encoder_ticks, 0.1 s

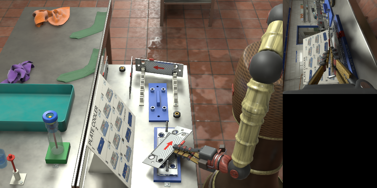R joints -69 61 34 76 -78 77 81, 445 353 923, 83 -50 -25, -22 12 -97, 4. Torso joints 419. Base. Camera 467 1456 2160, 9 -76 -65, -99 -10 -1
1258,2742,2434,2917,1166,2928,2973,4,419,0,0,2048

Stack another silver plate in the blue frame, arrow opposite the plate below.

1259,2743,2435,2916,1163,2931,2977,0,419,0,0,2048
